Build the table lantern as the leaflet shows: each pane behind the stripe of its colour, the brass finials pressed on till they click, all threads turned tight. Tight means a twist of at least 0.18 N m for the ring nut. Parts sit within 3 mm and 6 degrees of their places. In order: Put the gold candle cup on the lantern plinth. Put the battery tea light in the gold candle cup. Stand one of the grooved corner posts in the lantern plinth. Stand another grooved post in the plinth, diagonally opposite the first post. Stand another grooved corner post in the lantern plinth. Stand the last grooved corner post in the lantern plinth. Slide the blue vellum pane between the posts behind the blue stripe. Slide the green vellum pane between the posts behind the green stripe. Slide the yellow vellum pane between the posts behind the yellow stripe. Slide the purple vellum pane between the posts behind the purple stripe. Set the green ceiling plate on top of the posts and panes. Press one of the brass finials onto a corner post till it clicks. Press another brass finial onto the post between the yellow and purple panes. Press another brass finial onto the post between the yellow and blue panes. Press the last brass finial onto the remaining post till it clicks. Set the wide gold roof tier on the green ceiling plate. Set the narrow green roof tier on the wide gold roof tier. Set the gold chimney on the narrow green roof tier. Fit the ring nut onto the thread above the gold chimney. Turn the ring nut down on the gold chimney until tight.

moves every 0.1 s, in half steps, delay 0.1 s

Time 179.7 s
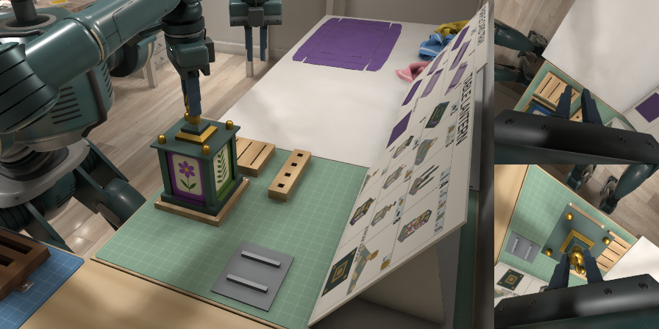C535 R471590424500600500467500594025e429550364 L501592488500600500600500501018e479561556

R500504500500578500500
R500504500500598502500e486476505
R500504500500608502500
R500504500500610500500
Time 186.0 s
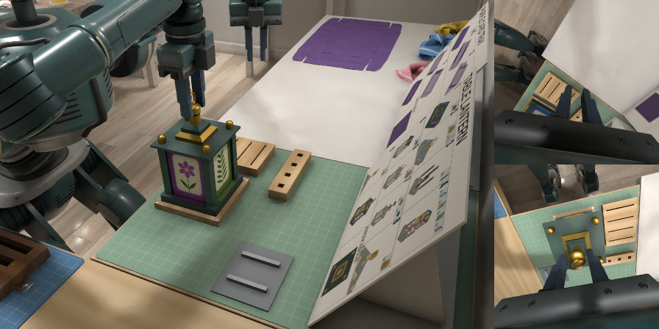C535 R472591424500600500541500591035e431553364 L501592488500600500600500501018e479561556

R500500500500390500500
R500500500500410500500e508516500
R500500500500440500465
R500500500500492500500
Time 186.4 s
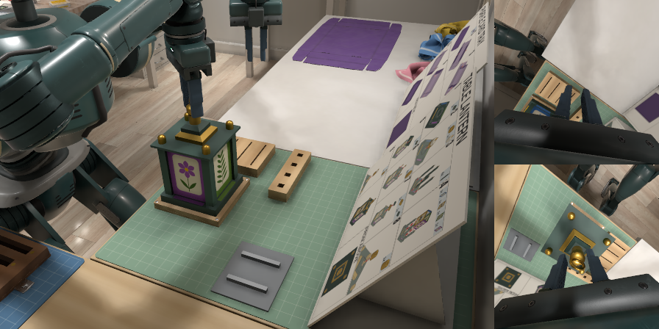C535 R472591424500600500455500589035e432556364 L501592488500600500600500501018e479561556

R500500500500540500500
R500500500500580500500
R500500500500604500500e487474501
R500500500500612500500
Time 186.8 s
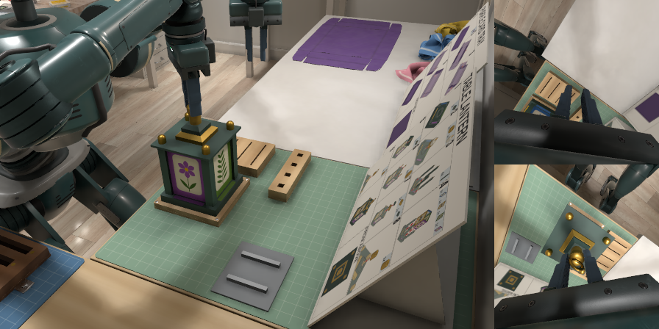C535 R472591424500600500475500597025e432555364 L501592488500600500600500501018e479561556

R500500500500614500500
R500500500500612502500e486472505
R500500500500614502500
R500500500500614500500
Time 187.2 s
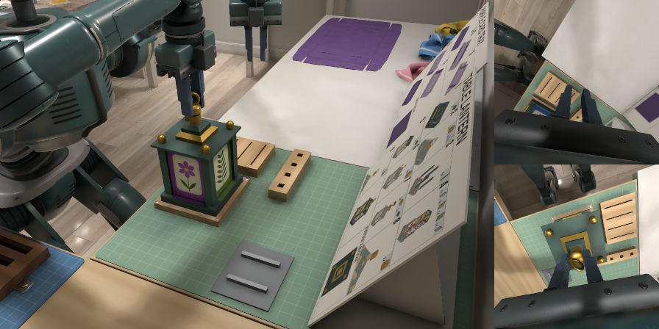C535 R472591424500600500557500582025e429549364 L501592488500600500600500501018e479561556

R499500498500614500500e484470506
R499500498500614502500
R500500500500614502500
R500502500500614500500e484468513
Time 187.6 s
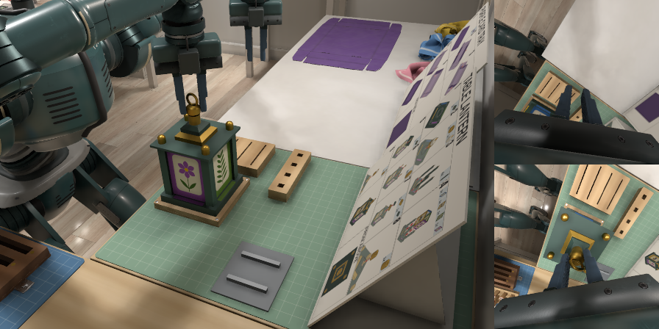C535 R471591424500600500599500510025e425542365 L501592488500600500600500501018e479561556

R500502500500612500500
R500500500500612502500
R500500500500614502500e481466520
R500502500500616500500
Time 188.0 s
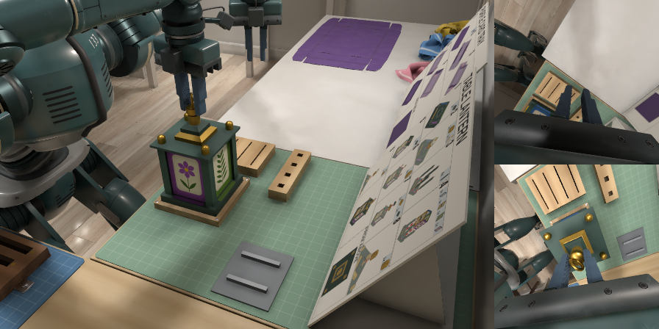C535 R472591424500600500573500431025e422536368 L501592488500600500600500501018e479561556

R498500500500612500500
R500500500500612502500e479468526
R500500500500616502500
R500500500500612500500
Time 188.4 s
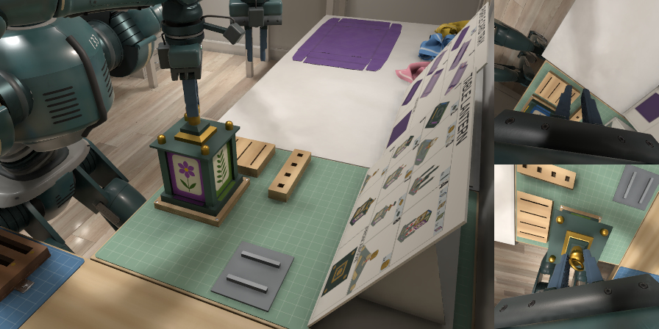C535 R472591424500600500494500400025e417528373 L501592488500600500600500501018e479561556

R500502500500614500500
R500502500500614500500e478466540
R500500500500614500500
R500500500500612500500e487482528
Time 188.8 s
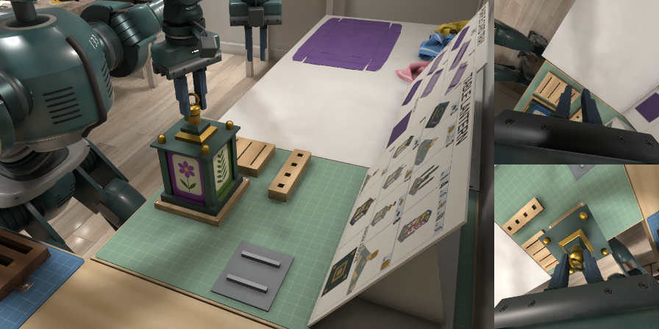C535 R472591424500600500420500439025e412521380 L501592488500600500600500501018e479561556

R500500500500608500500e498496508
R500500500500590500500
R500500500500564500500
R500500500500534500500
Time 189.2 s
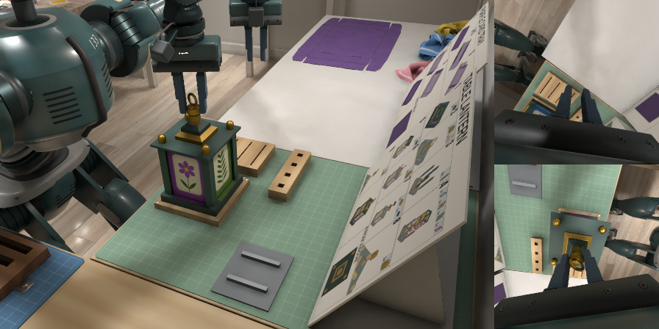C535 R472591424500600500401500513025e410518385 L501592488500600500600500501018e479561556

R500500500500510502500
hold
R500500500500500500500
hold
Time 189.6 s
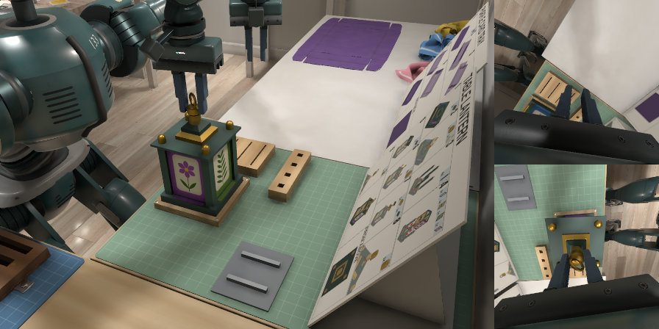C535 R472591424500600500404500528025e409517387 L501592488500600500600500501018e479561556

R499500498500496500510
R500500500500474500500
R500500500500448500500
R500502500500420500500
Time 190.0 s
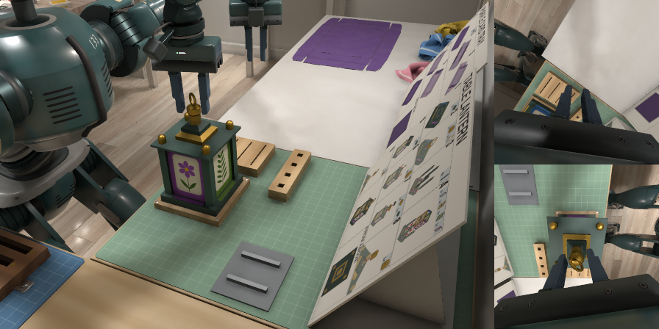C535 R471591424500600500401500515035e410518385 L501592488500600500600500501018e479561556

R500500500500398500500
R500500500500388500500
R500500500500386500500
R500500500500388500500
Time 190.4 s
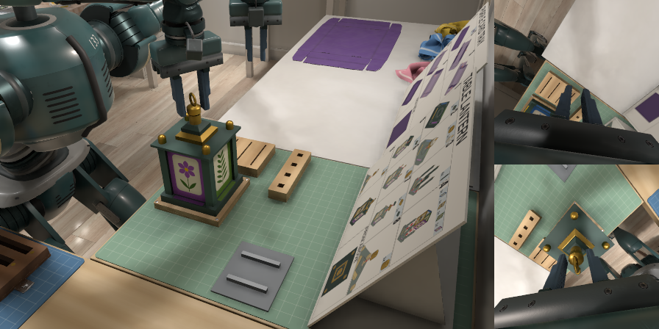C535 R472591424500600500419500442035e414524377 L501592488500600500600500501018e479561556

R500500500500386500500
R500500500500386500500
R500502500500386500500e517530480
R500500500500388500500
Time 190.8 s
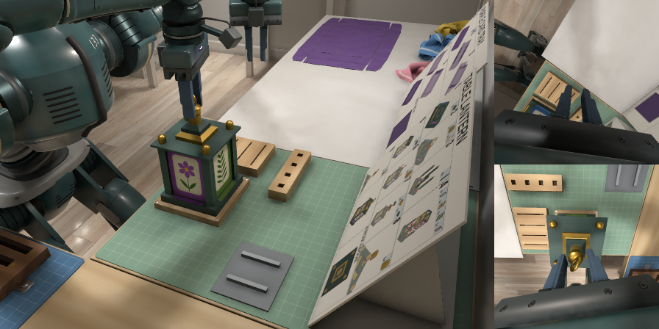C535 R471591424500600500481500402035e419532370 L501592488500600500600500501018e479561556

R500500500500386500500
R500500500502384500500
R500500500502386500500e516528487
R500500500500386500500
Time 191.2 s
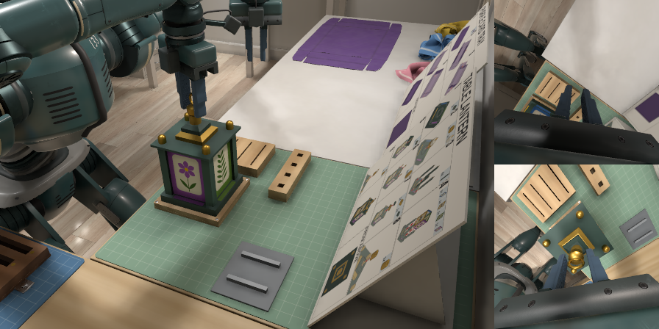C535 R471591424500600500570501429035e423539367 L501592488500600500600500501018e479561556

R500500502500386498500
R500502500500386500500
R500500500500386500500e514526495
R500500500500386500500
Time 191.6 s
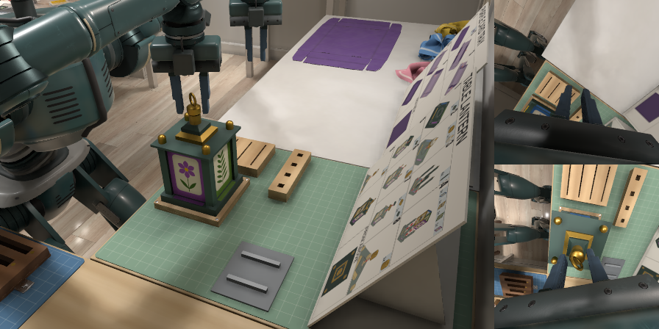C535 R471591424500600500600500507035e427546364 L501592488500600500600500501018e479561556

R500500500500386500500
R500500500500388500500
R500500500500386500500e511522497
R500500500500386500500e504510499
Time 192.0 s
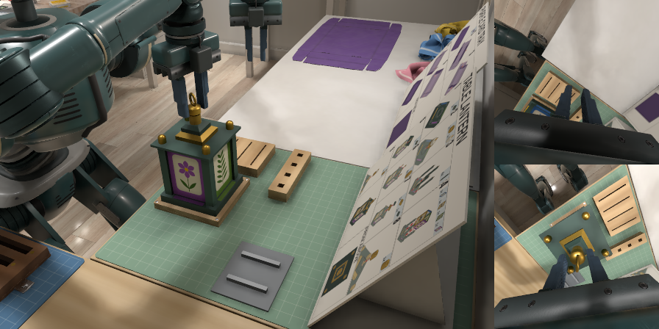C535 R471591424500600500560500580035e430552364 L501592488500600500600500501018e479561556

R500500500500386500500e500500500
R500500502500386500500
R500500502500392498500
R500502500500410500500e506516500
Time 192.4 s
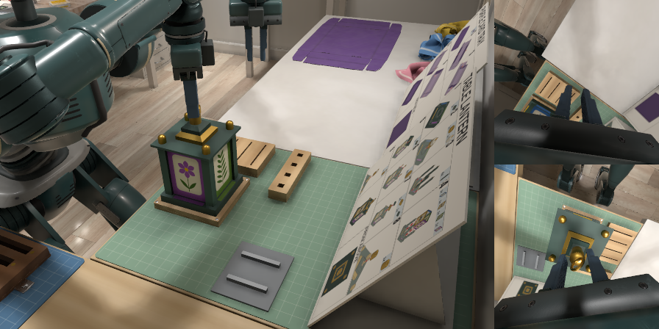C535 R471591424500600500478500598035e431554364 L501592488500600500600500501018e479561556

R500500498500440500465
R500500500500490500500
R500500500500540500500
R500500500500580500500
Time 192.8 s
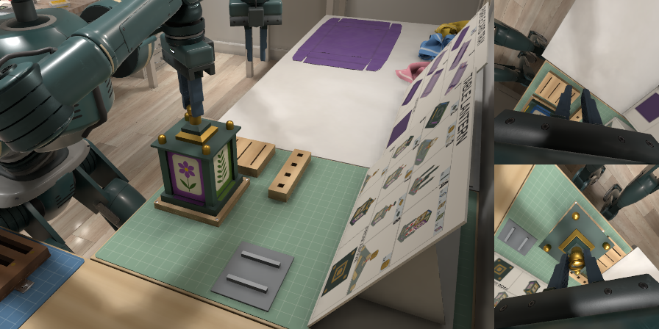C535 R471591424500600500452500588025e432556363 L501592488500600500600500501018e479561556

R500502500500604500500
R500502500500614502500e489472503
R500502500500614502500
R500502498498614501500
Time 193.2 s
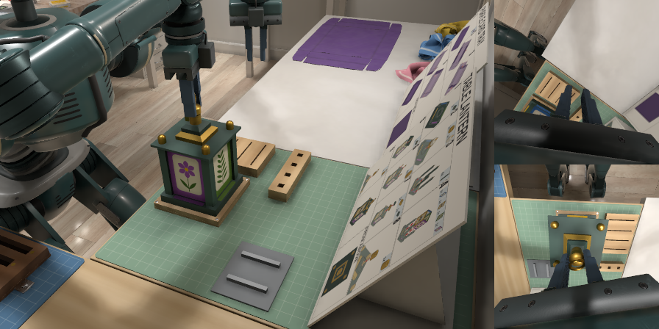C535 R471591425500600500528500596025e430552364 L501592488500600500600500501018e479561556

R500502498498614501500e486470507
R500502498500616502500
R499502498500614502500
R498502500500612502500
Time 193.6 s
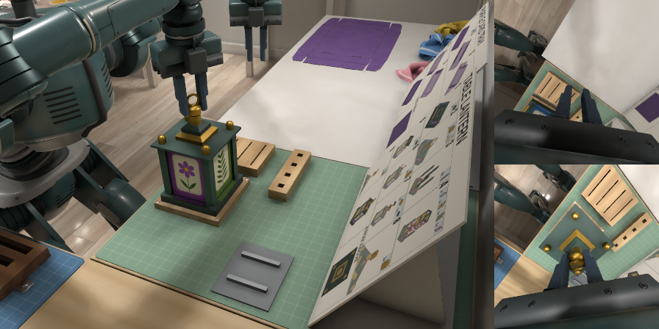C535 R472591424500600500591499541025e427546364 L501592488500600500600500501018e479561556

R500502500500614502500e484468513
R500502500500614502500
R498502500501614502500
R498502500501614502500e483468516
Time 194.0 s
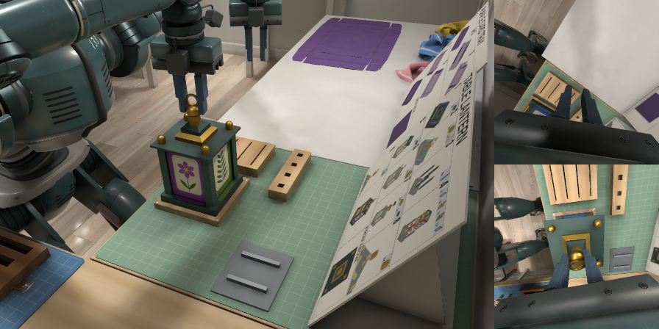C535 R472591424501600500591499458025e423539366 L501592488500600500600500501018e479561556

R500502500501614502500
R500502500501616502500
R498502500501616502500e482468522
R498502500501614502500
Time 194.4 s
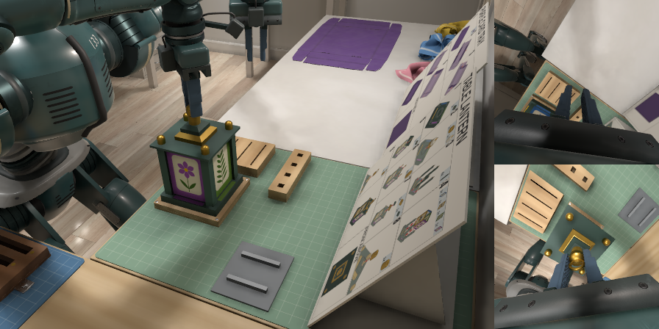C535 R472591424501600500526499404025e419532370 L501592488500600500600500501018e479561556

R500502502501612502500
R500502502502612500500e480468530
R500502500500614500500
R500502500500614500500
